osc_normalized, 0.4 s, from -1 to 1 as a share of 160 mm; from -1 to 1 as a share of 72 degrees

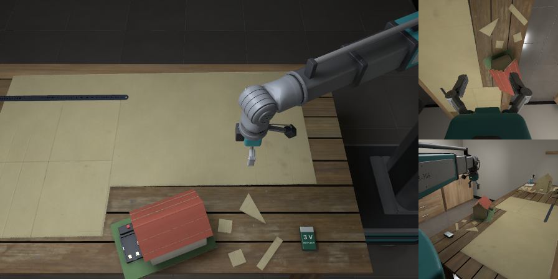R 703 337 360, 0 0 -100, 0 100 0, 70. Camera 813 880 1233, 0 -55 -83, -100 0 0

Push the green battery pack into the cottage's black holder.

[-0.055, 0.030, -0.002, 0.000, 0.000, 0.048, -1.00]
